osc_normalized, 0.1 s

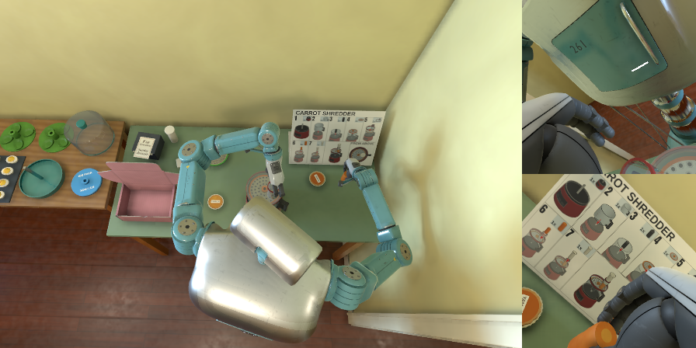R 550 -221 183, 0 0 -100, 96 27 0, 25, tips 15 25 124, 21 65 125, 4 65 125. L 338 59 350, 0 0 -100, 80 60 0, 66, tips 15 -6 125, 21 -87 126, 4 -87 125. Base. Camera -98 -29 1468, 38 12 -92, 31 -95 0

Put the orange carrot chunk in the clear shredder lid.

[0.000, 0.000, 0.000, 0.000, 0.000, 0.000, 0.79, 0.000, 0.000, 0.000, 0.000, 0.000, 0.000, 0.000, 0.000, 0.000, 0.000, 0.000, 0.000, 0.000, 0.000, 0.000, -0.39, 0.000, 0.000, 0.000, 0.000, 0.000, 0.000, 0.000, 0.000, 0.000, -0.013, 0.033, -0.009]
